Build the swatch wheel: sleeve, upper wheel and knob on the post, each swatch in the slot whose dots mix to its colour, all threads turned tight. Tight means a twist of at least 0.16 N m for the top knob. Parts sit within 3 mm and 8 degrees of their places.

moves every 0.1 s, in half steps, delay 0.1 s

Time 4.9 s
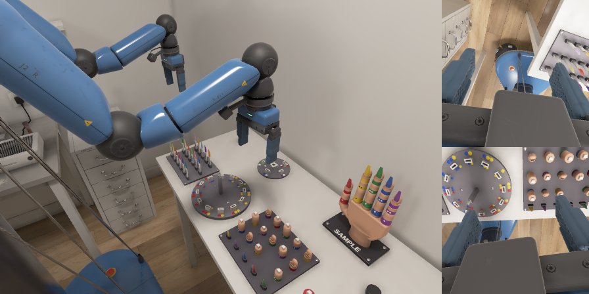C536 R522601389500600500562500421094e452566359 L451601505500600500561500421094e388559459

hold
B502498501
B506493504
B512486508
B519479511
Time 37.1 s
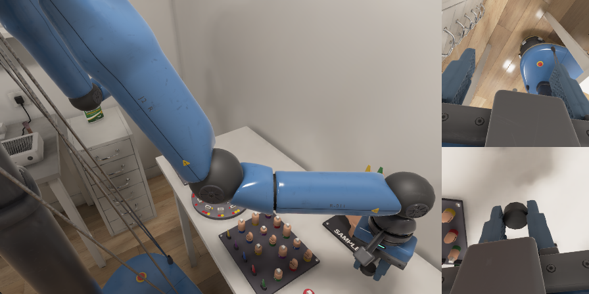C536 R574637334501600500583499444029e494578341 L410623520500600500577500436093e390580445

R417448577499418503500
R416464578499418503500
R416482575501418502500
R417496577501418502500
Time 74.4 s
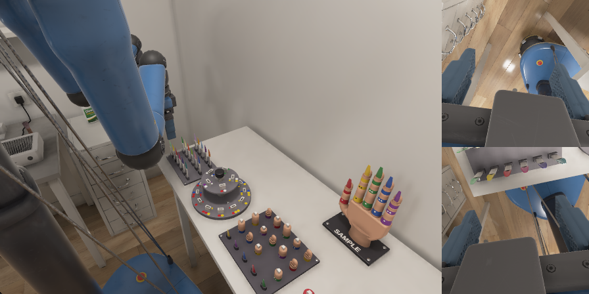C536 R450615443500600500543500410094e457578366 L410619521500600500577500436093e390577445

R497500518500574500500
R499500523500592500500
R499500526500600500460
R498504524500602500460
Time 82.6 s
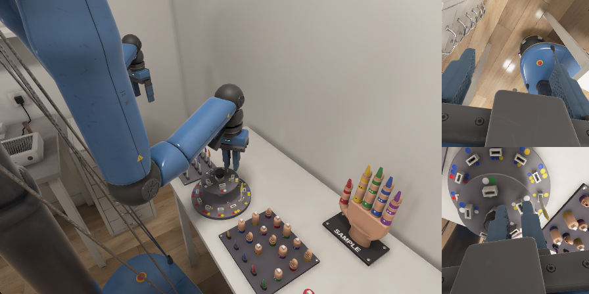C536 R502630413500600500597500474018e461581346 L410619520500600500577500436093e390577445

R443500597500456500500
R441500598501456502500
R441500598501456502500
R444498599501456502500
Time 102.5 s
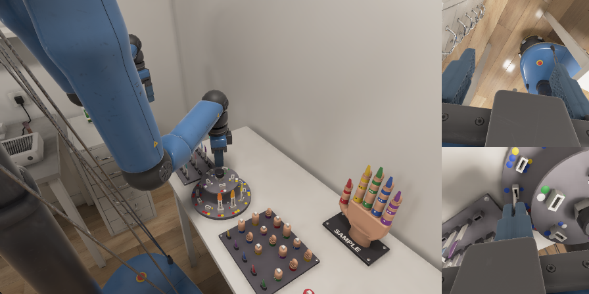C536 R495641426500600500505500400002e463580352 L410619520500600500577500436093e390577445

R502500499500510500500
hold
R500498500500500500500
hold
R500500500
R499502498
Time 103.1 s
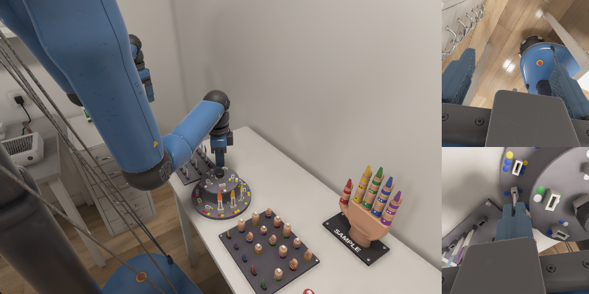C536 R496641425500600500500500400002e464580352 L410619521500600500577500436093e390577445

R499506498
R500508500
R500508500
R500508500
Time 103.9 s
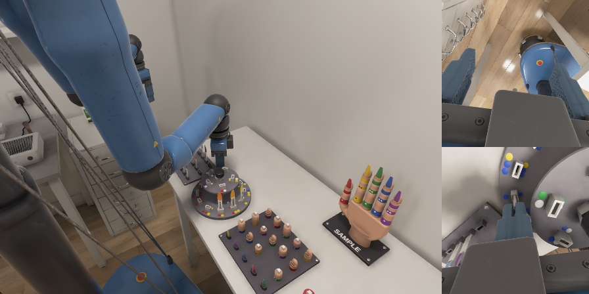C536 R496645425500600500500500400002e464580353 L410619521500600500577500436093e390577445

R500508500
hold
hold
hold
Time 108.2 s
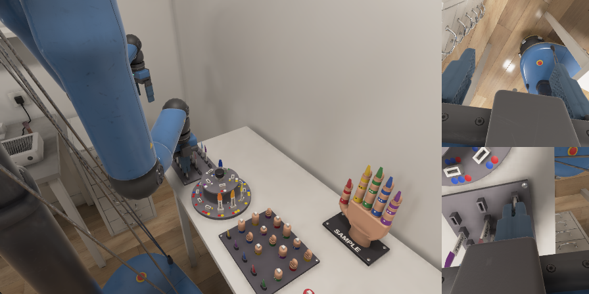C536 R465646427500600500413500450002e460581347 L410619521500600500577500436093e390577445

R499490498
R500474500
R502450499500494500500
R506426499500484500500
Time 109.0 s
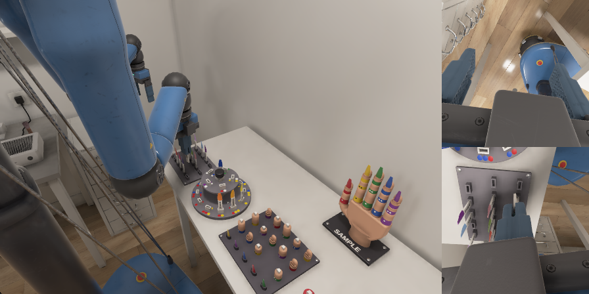C536 R470624426500600500444500417002e460580348 L410619520500600500577500436093e390577445

R540488498500400500500
R539496496500398500500
R538500494500396500500
R539500496500396500500
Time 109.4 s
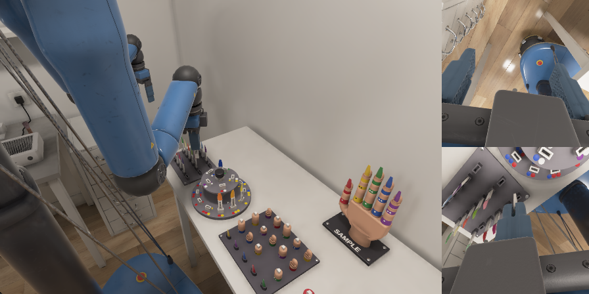C536 R479622425499600500517500402002e461580349 L410619521500600500577500436093e390577445

R539500496499396498500
R539500496501396497500
R539500496500396500500
R539498496500396500500
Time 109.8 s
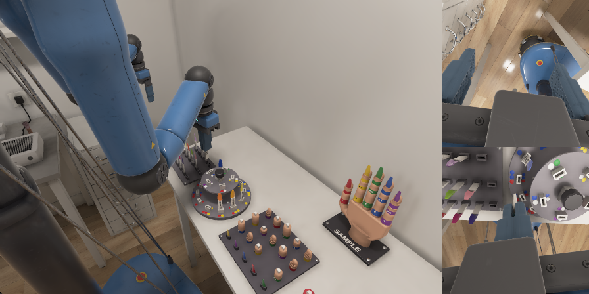C536 R487622424500600500582500443002e462580351 L410619521500600500577500436093e390577445

R539498496500396500500
R539500496500396500500
R539502496500396500500
R539504496502396499500
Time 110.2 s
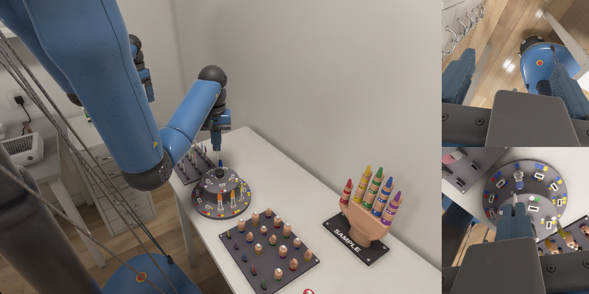C536 R496623424499600500598501518002e464580353 L410619521500600500577500436093e390577445

R537518497501400497500
R535544496501406497500
R529562498500420500500
R521570497500442500500
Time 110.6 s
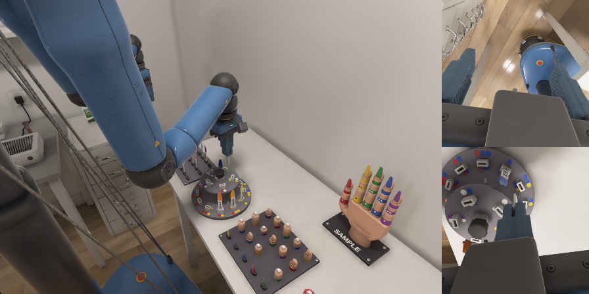C536 R504631423499600500564501577002e465580354 L410619520500600500577500436093e390577445

R513558499502464499500
R506538499502484499500
R502520499
R499508498
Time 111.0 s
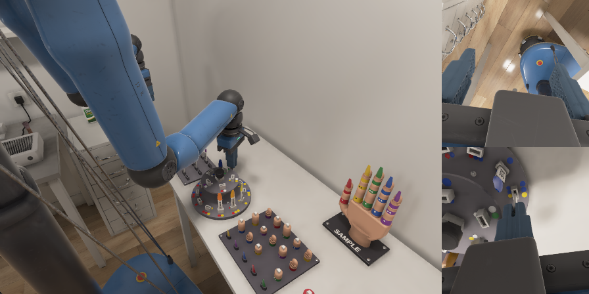C536 R506641423500600500550500587002e466580354 L410619521500600500577500436093e390577445

hold
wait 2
R498500501
R498502501
R500504500
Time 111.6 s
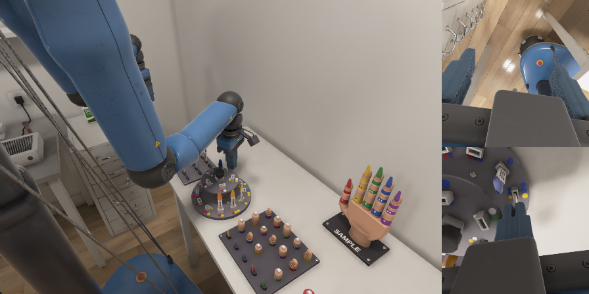C536 R505641423500600500550500586002e465580354 L410619521500600500577500436093e390577445

R499508498
R499508498
R500508500
R500510500
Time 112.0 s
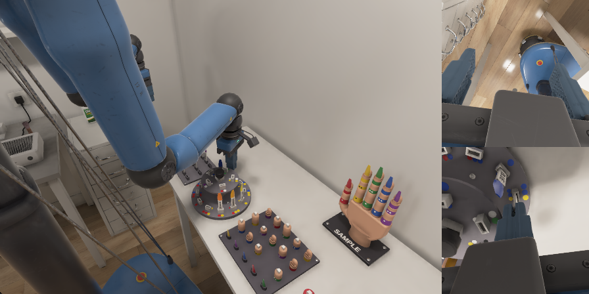C536 R505642423500600500550500586002e465580354 L410619521500600500577500436093e390577445

R500512500
R500510500
R500508500
R500506500
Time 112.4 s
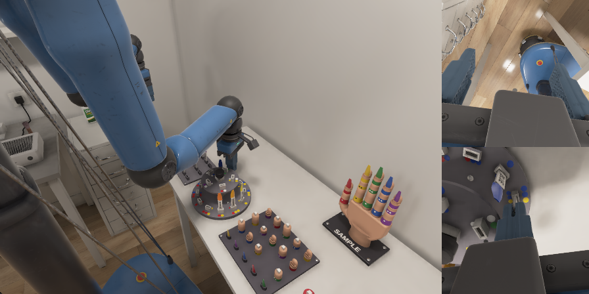C536 R505645423500600500550500586002e466580354 L410619521500600500577500436093e390577445

hold
hold
R500502500500498500510
R500502500500498500508
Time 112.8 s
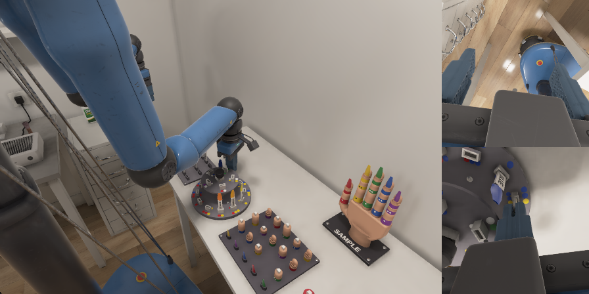C536 R505645423500600500550500587002e466580354 L410619520500600500577500436093e390577445

hold
hold
hold
hold
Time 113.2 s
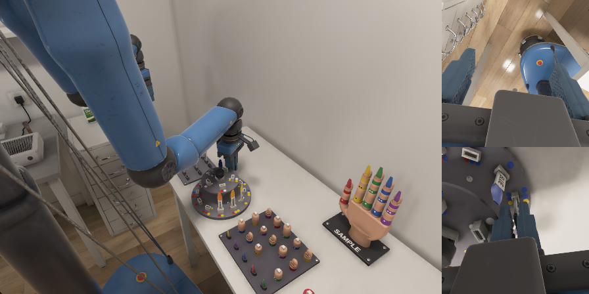C536 R505646423500600500549500587010e466580354 L410619521500600500577500436093e390577445

R499490498
R499472498
R500452500
R500436500
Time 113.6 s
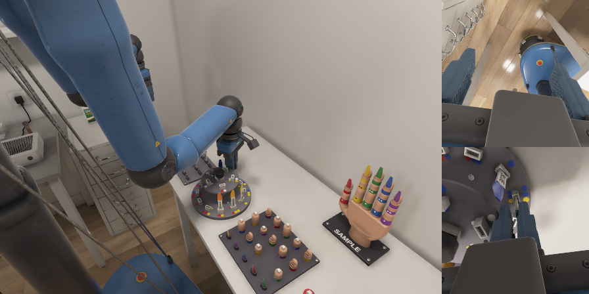C536 R505642423500600500549500587010e465580353 L410619521500600500577500436093e390577445

R496442505498502501500
R488466511498504501500
R471486526500510500508
R450496545500516500500
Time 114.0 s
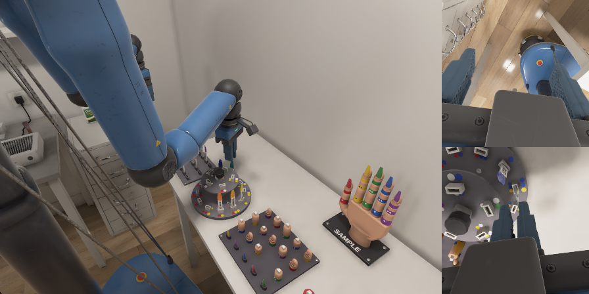C536 R503632425500600500552500586010e466580355 L410619520500600500577500436093e390577445

R432498562500520500500
R421500571500524500500
R416500575500526500500
R416500575501526502500
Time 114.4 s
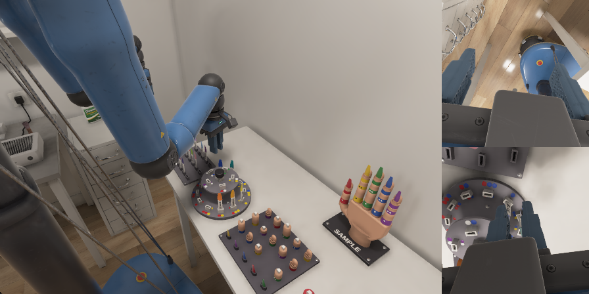C536 R488632438500600500565500576018e465578364 L410619520500600500577500436093e390577445

R416498575501526502500
R416498575500526500500
R420498573500526500500
R424500569501524502500
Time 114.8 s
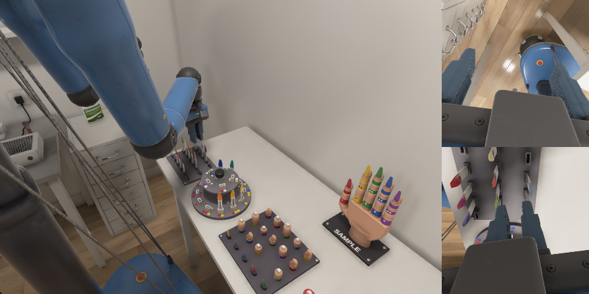C536 R469631455501600499579500562018e462574378 L410619521500600500577500436093e390577445

R437502554501520502500
R456506539501514502500
R476522523503508501500
R491540508
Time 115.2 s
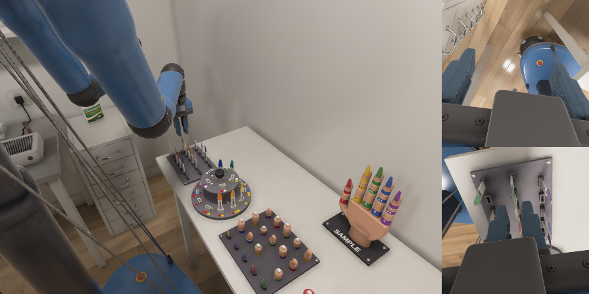C536 R457633466500600499586500550018e458570387 L410619521500600500577500436093e390577445

R498550501
R500550500
R500540500
R500526500500500500500
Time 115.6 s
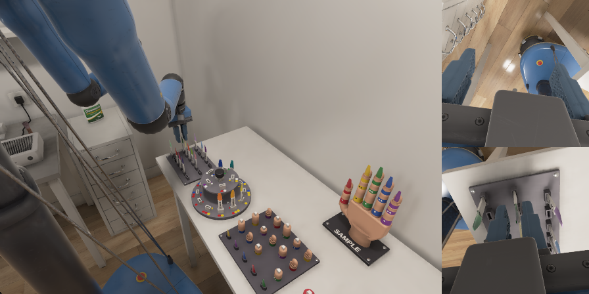C536 R456644466500600500587500550018e458569388 L410619520500600500577500436093e390577445

R500514500
hold
hold
hold
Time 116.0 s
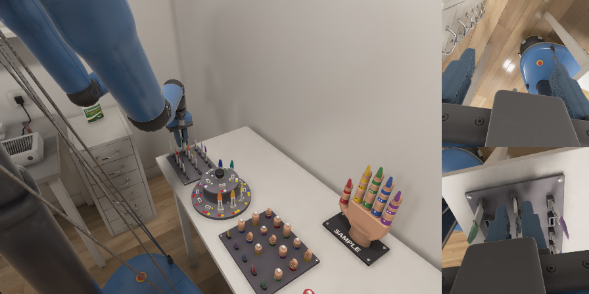C536 R456646467500600500587500550018e458568389 L410619521500600500577500436093e390577445

hold
R500500500500500500482
hold
hold
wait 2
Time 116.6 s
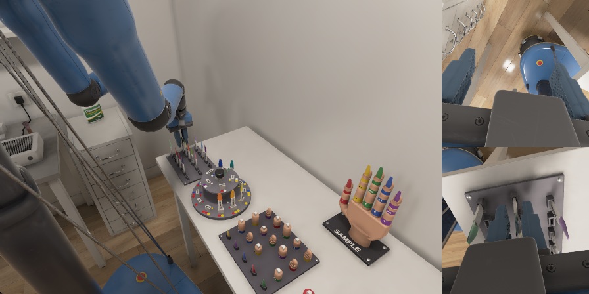C536 R456646467500600500587500550014e458568389 L410619521500600500577500436093e390577445

hold
hold
hold
R500490500
R500474500
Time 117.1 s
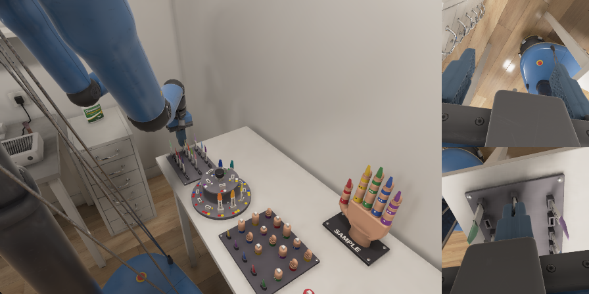C536 R456646466500600500587500550002e458568389 L410619521500600500577500436093e390577445

R502450499
R502424499
R507414492500510500500
R515414482498528501500
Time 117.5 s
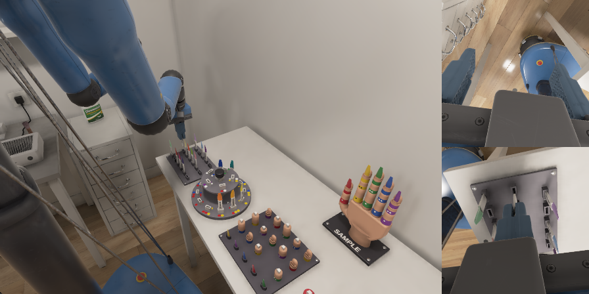C536 R457633466500600501587500549002e459570386 L410619521500600500577500436093e390577445

R532432471498552501500
R549462456497576499500
R559486446499592498500
R563496441500602500500
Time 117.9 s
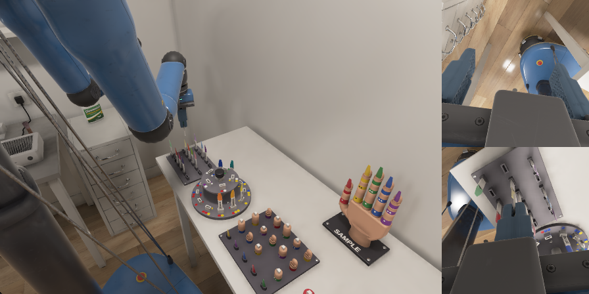C536 R465621459500600500600500506002e462574378 L410619521500600500577500436093e390577445

R563500441500604500500
R563500441498604501500
R564500443498604501500
R564502443499604498500
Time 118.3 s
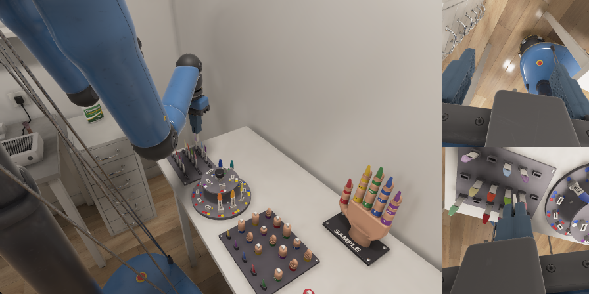C536 R479621446499600500574501433002e465577368 L410619520500600500577500436093e390577445

R563502441499602498500
R563500441500602500500
R564500443500604500500
R564500443499604498500
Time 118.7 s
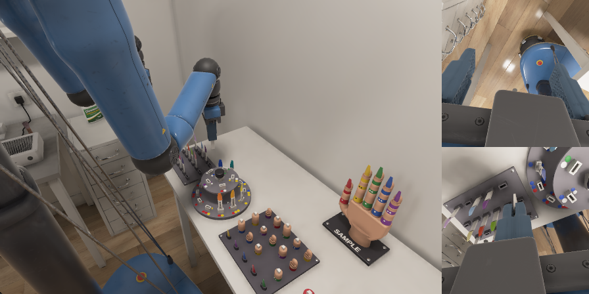C536 R493621433499600500504501400002e466579359 L410619521500600500577500436093e390577445

R563502441497602499500
R562504444500600500500
R555522450500588500500
R542550460499570498500
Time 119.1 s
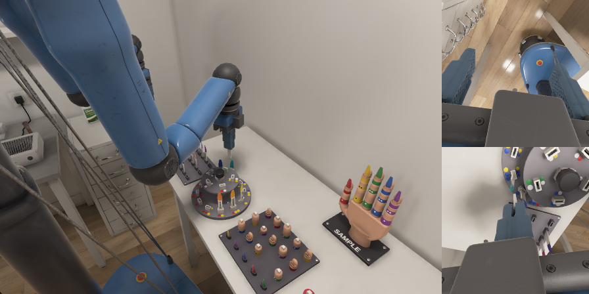C536 R507622421499600501434500425002e466580354 L410619521500600500577500436093e390577445

R528570473499548498500
R515574487499526498500
R507560496500510500500
R500540500
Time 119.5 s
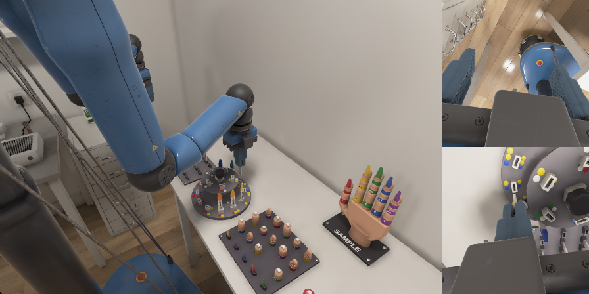C536 R513637416500600500414499449002e466580352 L410619520500600500577500436093e390577445

R498520501
hold
R499500498
hold
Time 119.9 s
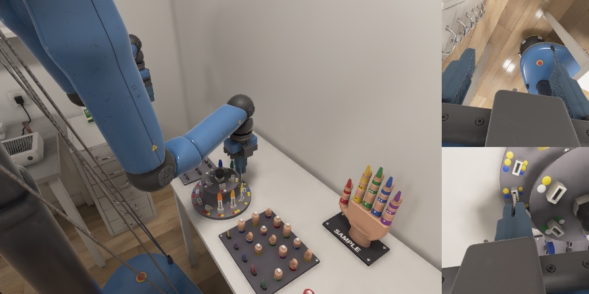C536 R513641416500600500414500450002e465580351 L410619521500600500577500436093e390577445

hold
R500500500
R500502500
R500506500
R500508500
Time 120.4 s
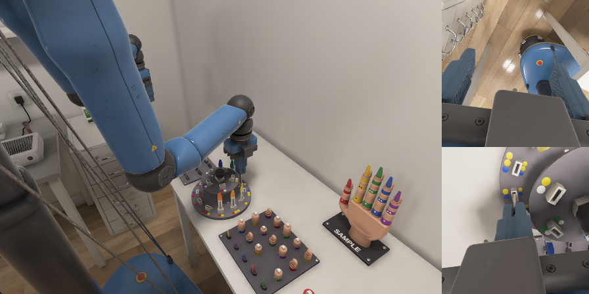C536 R513641416500600500414500449002e465580351 L410619521500600500577500436093e390577445

R500508500
R500508500
R500510500
R500510500
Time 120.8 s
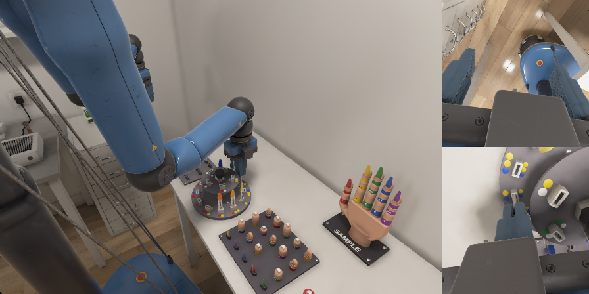C536 R513643416500600500414500449002e466580351 L410619521500600500577500436093e390577445

R500510500
R500508500
R500506500
hold
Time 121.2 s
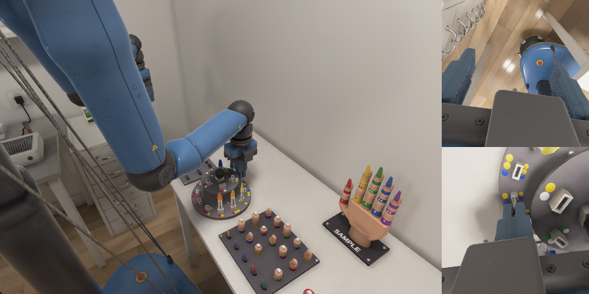C536 R513645416499600500414499449002e466580352 L410619521500600500577500436093e390577445

hold
R500502500500500500510
R500502500500500500508
hold
hold
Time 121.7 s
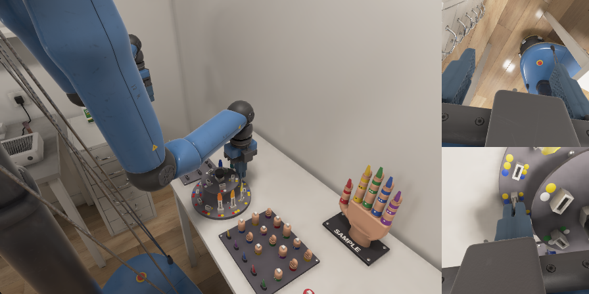C536 R513646416500600500414500449010e466580352 L410619520500600500577500436093e390577445

hold
hold
R499490498
R499472498
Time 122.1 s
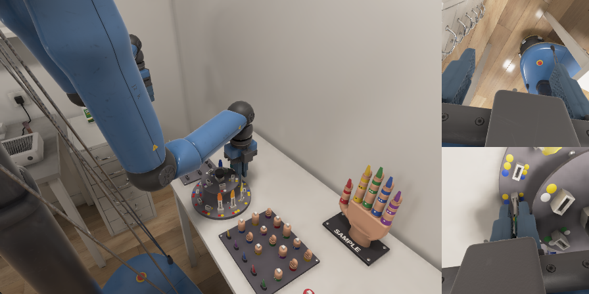C536 R513645416500600500414500449010e466580352 L410619521500600500577500436093e390577445

R500454500
R500436500
R495440503
R485464511
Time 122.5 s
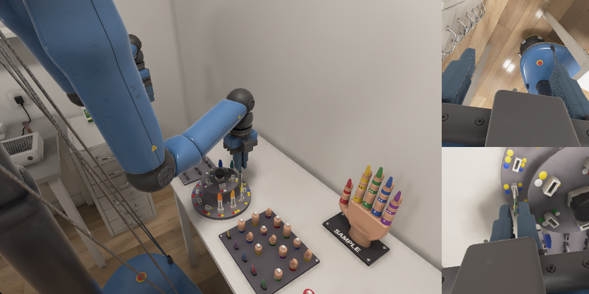C536 R512633416500600500414500449010e465580351 L410619521500600500577500436093e390577445

R467488523500500500508
R444496539
R424498552
R413500561
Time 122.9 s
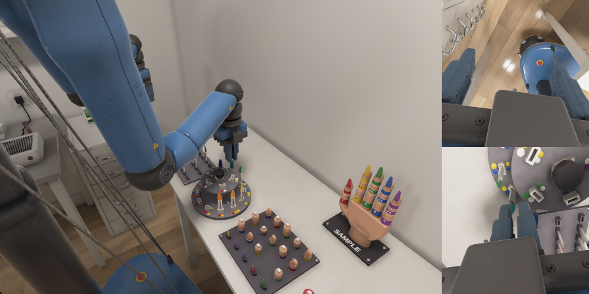C536 R501631424500600500414500449014e464580353 L410619520500600500577500436093e390577445

R406500565
R403500564
R409500563
R415500557
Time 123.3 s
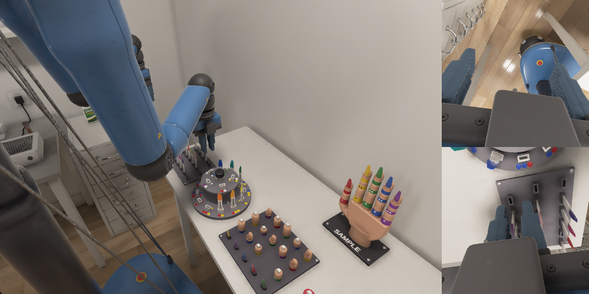C536 R480631438500600500414500449018e463579360 L410619521500600500577500436093e390577445

R429500550
R449502536500502500500
R470514520
R488534507501500502500
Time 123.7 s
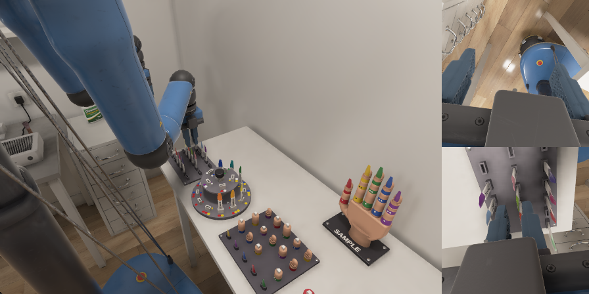C536 R468633446501600499413500450018e461577367 L410619521500600500577500436093e390577445

R498550501
R500556500
R500548500
R500532500
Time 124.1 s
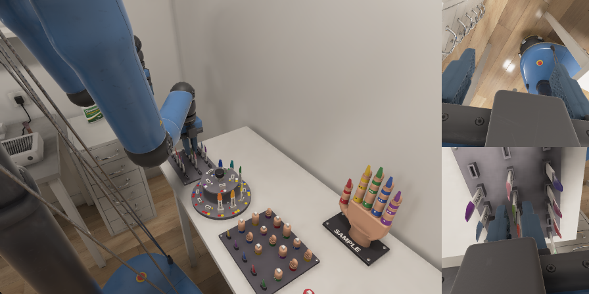C536 R468644446500600500413500450018e461577367 L410619520500600500577500436093e390577445

R500518500
hold
hold
hold
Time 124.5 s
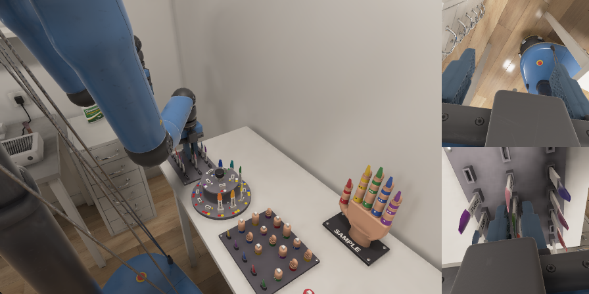C536 R468646446500600500413500450018e461577367 L410619521500600500577500436093e390577445

hold
R500500500500500500482
hold
R500498500
hold
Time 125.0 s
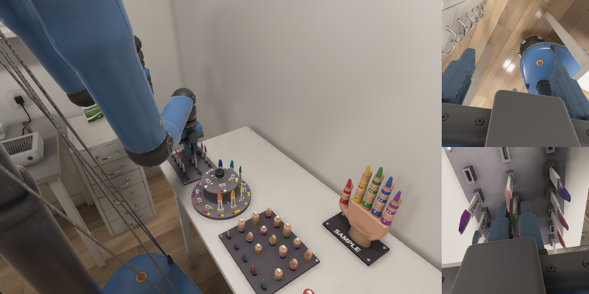C536 R468646446500600500413500450003e461577367 L410619521500600500577500436093e390577445

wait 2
R500498500
R500484500
R500464500
R500436500
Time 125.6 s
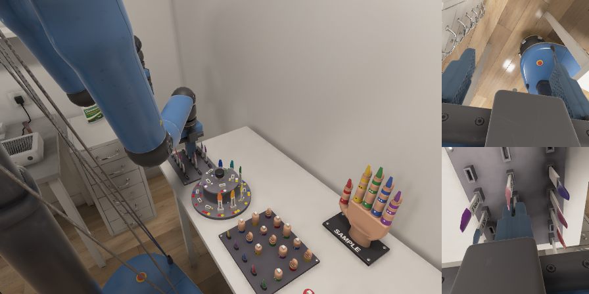C536 R468644446500600500413500450002e461577367 L410619521500600500577500436093e390577445

R502416496500496500500
R512414489500480500500
R524428477497460499500
R542454465497436499500
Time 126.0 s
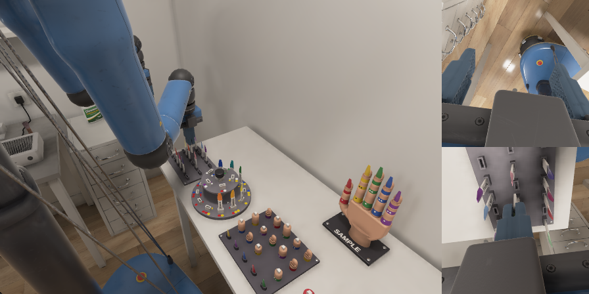C536 R470626445500600501419500441002e462578365 L410619521500600500577500436093e390577445

R555480455500414500500
R560494447500404500500
R561500445499402498500
R562500446499402498500
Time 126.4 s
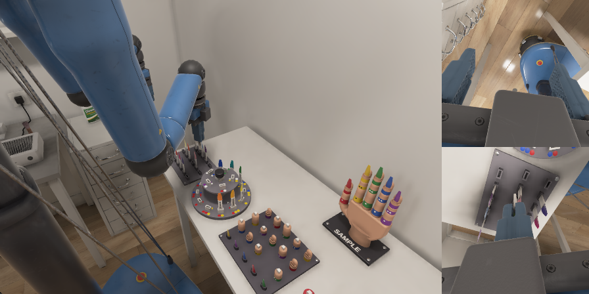C536 R482622435500600500471500404002e463579357 L410619521500600500577500436093e390577445

R559500450500404500500
R557500451500404500500
R558500448499404498500
R559500450499404498500
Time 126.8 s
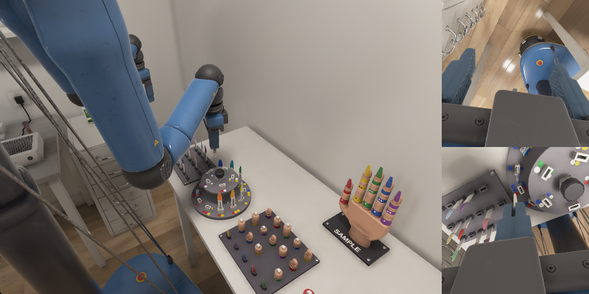C536 R495622423499600501543501409002e463580351 L410619521500600500577500436093e390577445

R559502450499404498500
R557508451499406498500
R556522452499408498500
R549538456499418498500
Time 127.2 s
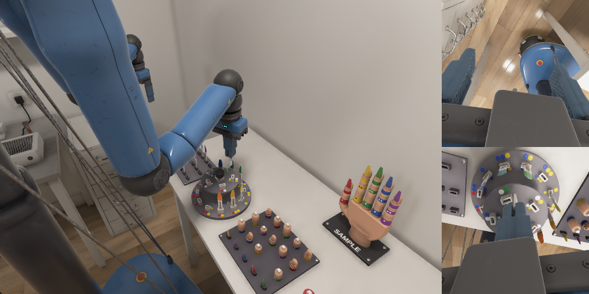C536 R508624413500600500592500460002e463580348 L410619520500600500577500436093e390577445

R537552468500438500500
R523558480500460500500
R511554491499482498500
R503544498
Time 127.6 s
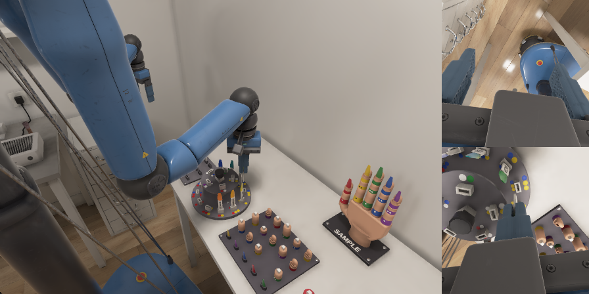C536 R515634406499600500600501498002e463580347 L410619520500600500577500436093e390577445

R500528500
R497516499
hold
R500500500
